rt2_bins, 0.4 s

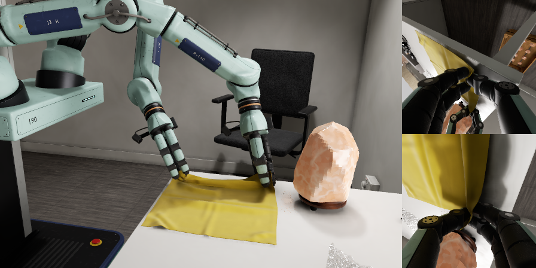R 831 -167 761, 29 -41 -86, 6 91 -41, 0, tips 0 -7 177, 15 7 178, -15 6 179. L 605 -166 759, 54 -54 -65, -4 75 -66, 0, tips 0 7 178, 15 -9 179, -15 -8 179. Camera 836 -1018 1138, -19 93 -30, 98 21 2

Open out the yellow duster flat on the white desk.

0 128 129 129 148 127 131 255 128 114 132 128 139 130 128 141 131 127 129 129 128 128 128 255 128 140 130 128 117 130 128 117 129
